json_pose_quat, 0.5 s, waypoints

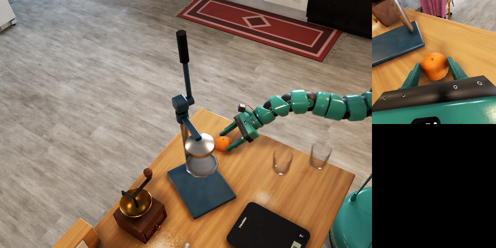R 813 -190 23, 84 8 -54, 9 -100 0, 64. Camera 1017 683 1142, -5 -66 -75, -98 17 -9
{"arm": {"position": [0.813, -0.190, 0.023], "rotation": [0.024, -0.875, -0.041, -0.481], "gripper": 0.064}}

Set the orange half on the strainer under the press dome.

{"arm": {"position": [0.811, -0.170, 0.082], "rotation": [0.028, -0.875, -0.048, -0.482], "gripper": 0.060}}
